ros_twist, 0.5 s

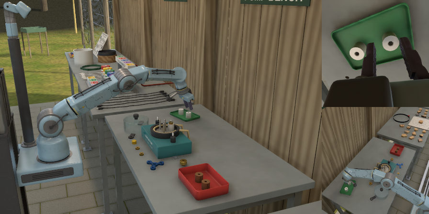R 807 113 66, 31 4 -95, 13 -99 0, 36. Base. Camera 102 -1548 671, 30 90 -32, 95 -32 -1

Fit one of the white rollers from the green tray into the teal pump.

twist: {linear: {x: -0.013, y: -0.016, z: -0.054}, angular: {x: 0.00, y: 0.00, z: 0.00}}
gripper: {position: 0.036}
cmd_vel: {linear: {x: 0.000, y: 0.000}, angular: {z: 0.000}}
